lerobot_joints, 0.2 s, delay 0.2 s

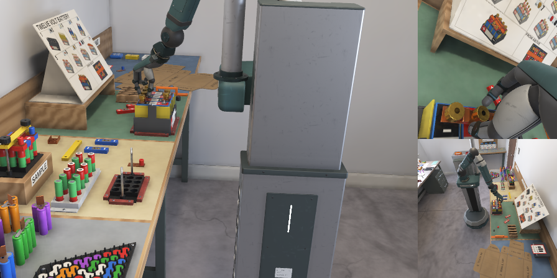R joints -56 40 115 -12 0, 349 461 953, 0 0 -100, 55 83 0, 17, tips 15 24 125, 15 69 125, 6 43 75. Torso joints 746. Base. Camera -1255 207 1431, 93 1 -37, 3 -100 4
{"j1.pos": -56.4, "j2.pos": 39.8, "j3.pos": 115.2, "j4.pos": -12.2, "j5.pos": -0.3, "grip.pos": 17, "thumb_x.pos": 15.0, "thumb_y.pos": 24.4, "thumb_z.pos": 124.6, "index_x.pos": 15.2, "index_y.pos": 68.8, "index_z.pos": 125.1, "middle_x.pos": 5.9, "middle_y.pos": 43.5, "middle_z.pos": 74.5, "t1.pos": 746.1, "forward.pos": 0.0, "left.pos": 0.0, "turn_left.pos": 0.0}

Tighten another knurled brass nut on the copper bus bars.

{"j1.pos": -56.4, "j2.pos": 39.8, "j3.pos": 115.2, "j4.pos": -12.2, "j5.pos": -0.3, "grip.pos": 7, "thumb_x.pos": 15.0, "thumb_y.pos": 32.4, "thumb_z.pos": 124.6, "index_x.pos": 15.3, "index_y.pos": 63.2, "index_z.pos": 125.2, "middle_x.pos": 5.8, "middle_y.pos": 43.4, "middle_z.pos": 74.6, "t1.pos": 746.1, "forward.pos": 0.1, "left.pos": 0.0, "turn_left.pos": 0.0}
